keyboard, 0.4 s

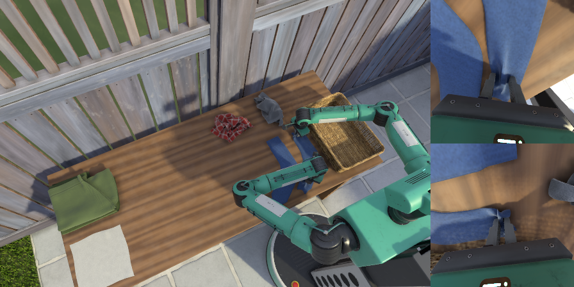R 476 1510 785, 12 99 5, -44 0 90, 9. L 487 1512 508, 0 100 0, 91 0 -41, 29. Base. Camera 2326, 1 90 43, 100 -1 0

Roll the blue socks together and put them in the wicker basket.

R> d3 s6 x8 L> w1 x20
